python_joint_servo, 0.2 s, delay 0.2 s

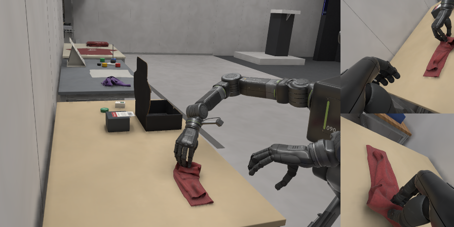R joints 78 77 -88 101 106 -30 -30, 504 -335 39, 16 13 -98, 76 62 21, 4, tips 15 32 126, 21 50 126, 4 51 126, -13 48 122, -28 49 109. L joints 61 34 -39 105 74 -63 -7, 528 52 186, 20 -34 -92, -47 79 -40, 60, tips 15 -9 124, 21 -85 126, 4 -84 125, -12 -85 121, -27 -86 110. Torso joints 233. Base. Camera 1162 541 594, -51 -80 -31, -85 52 5
right.servo_j([1.367, 1.344, -1.533, 1.755, 1.848, -0.531, -0.516])
right.gripper.move(0.004)
right.move_thumb(0.015, 0.032, 0.126)
right.move_index(0.021, 0.050, 0.126)
right.move_middle(0.004, 0.051, 0.126)
right.move_ring(-0.013, 0.048, 0.122)
right.move_little(-0.028, 0.049, 0.109)
left.servo_j([1.064, 0.602, -0.679, 1.841, 1.299, -1.104, -0.130])
left.gripper.move(0.060)
left.move_thumb(0.015, -0.009, 0.124)
left.move_index(0.021, -0.085, 0.126)
left.move_middle(0.004, -0.084, 0.125)
left.move_ring(-0.012, -0.085, 0.121)
left.move_little(-0.027, -0.086, 0.110)
torso.move(0.233)
base.move(0.000, 0.000, 0.000)

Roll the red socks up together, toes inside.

right.servo_j([1.560, 1.058, -1.540, 1.566, 1.725, -1.073, -0.466])
right.gripper.move(0.000)
right.move_thumb(0.019, 0.068, 0.110)
right.move_index(0.019, 0.034, 0.118)
right.move_middle(0.004, 0.040, 0.121)
right.move_ring(-0.013, 0.046, 0.122)
left.servo_j([1.064, 0.602, -0.678, 1.843, 1.300, -1.104, -0.129])
